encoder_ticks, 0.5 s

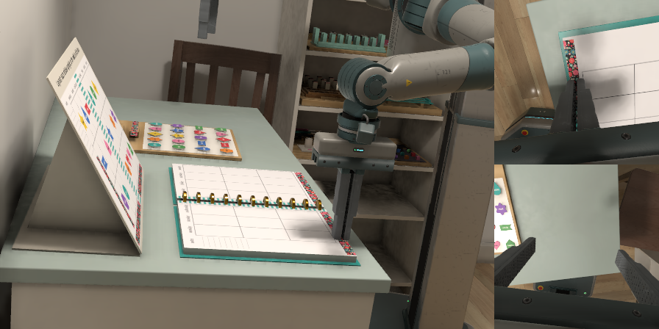R joints 100 16 -87 87 -81 96 -108, 624 -17 232, 0 0 -100, 0 -100 0, 128. L joints 101 112 -110 86 86 -80 -101, 229 821 26, 0 0 -100, 97 25 0, 3. Torso joints 686. Base. Camera 301 2033 478, 8 -96 -28, -99 -12 11
3180,2229,1056,3035,1124,3139,814,128,3194,3324,802,3025,3031,1138,898,3,686,0,0,2048

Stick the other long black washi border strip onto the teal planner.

3181,2229,1057,3034,1126,3140,813,128,3193,3337,811,3091,3019,1125,953,7,684,0,0,2048
